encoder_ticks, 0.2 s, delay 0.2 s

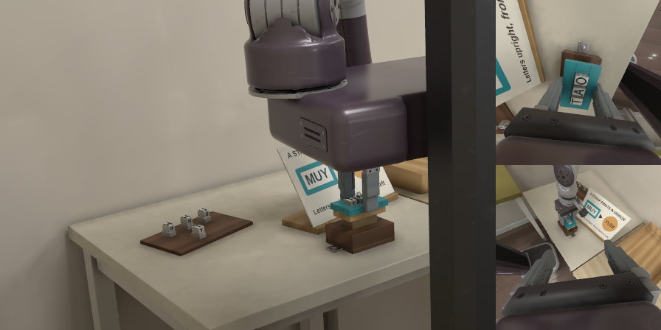R joints 57 32 4 131 53 54 -5, 306 -301 316, 36 64 -68, 93 -27 24, 94. L joints -38 45 51 61 -1 24 140, 376 -59 81, -1 2 -100, -98 -19 1, 56. Torso joints 909. Base. Camera -917 615 578, 91 -32 -27, -36 -93 -8
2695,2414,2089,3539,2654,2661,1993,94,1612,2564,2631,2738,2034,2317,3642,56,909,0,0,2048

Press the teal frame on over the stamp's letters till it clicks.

2695,2416,2090,3537,2654,2661,1993,94,1612,2580,2629,2728,2039,2312,3637,46,909,0,0,2048
